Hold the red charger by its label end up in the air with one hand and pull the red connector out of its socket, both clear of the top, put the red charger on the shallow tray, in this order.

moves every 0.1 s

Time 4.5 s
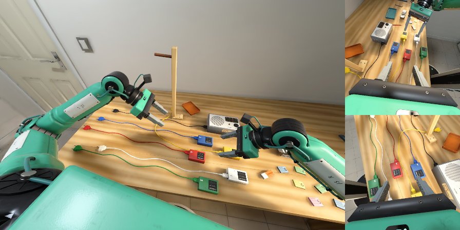C545 R551612311446580526534493594076e647603240 L493589328570571490485501401053e372591313

R474525486492492488500 L525511475501506509500
R478525490492493489500 L522510478501506509497
R485521494494494492500 L517507483501505507500
R491515497496496495497 L512504487501503504500
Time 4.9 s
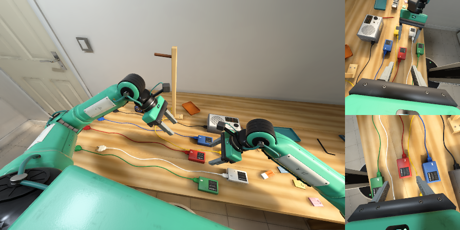C545 R543622307456589512524499597076e640606253 L502593320561578486477500403050e387594325

R496507498498498497497 L506502492500501502500
hold
L500499499500500500500
hold
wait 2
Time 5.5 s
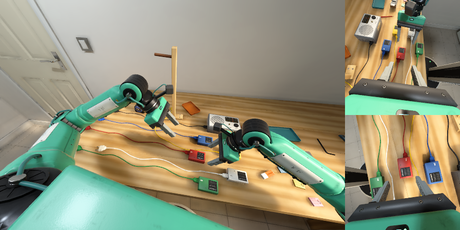C545 R542623307458590511523499597073e638607255 L503593319560579486477500403050e389595327

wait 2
L500499498
R500499498
hold
R500499499
hold
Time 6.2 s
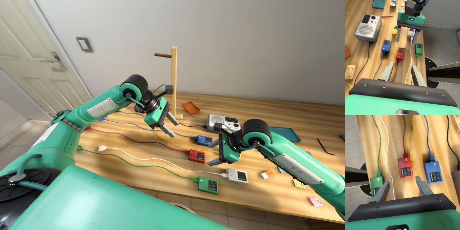C545 R542623307458590511523499597073e639607255 L503593319560579486477500403050e389595327

R499500500500500500497
R498506503500501500500
R496513507500501500497
R493519509
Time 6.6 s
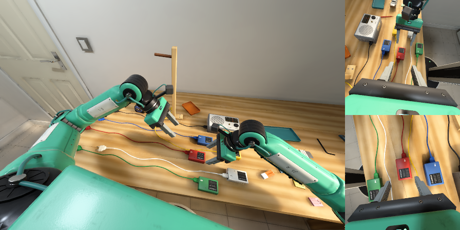C545 R541627310458590511524500597068e637608255 L503593319560579486477500403050e389595327

R491522508500501500500
R491520505
R492517502
R493514501500500500500
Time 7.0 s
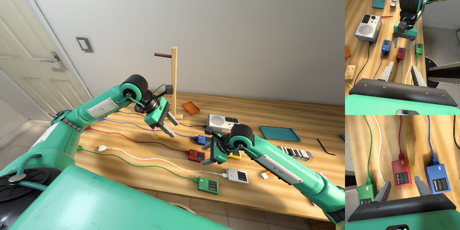C545 R537636312458590511525500597068e634613256 L503593319560579486477500403050e390595327

R494511500
R497506500
hold
hold
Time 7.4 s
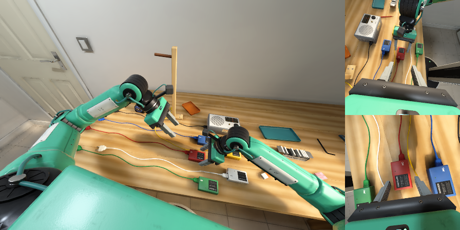C545 R536638312458590511525500597068e633614256 L503593319560579486477500403050e390595326

R500499499500500500495 L500499499
hold
hold
R500500499
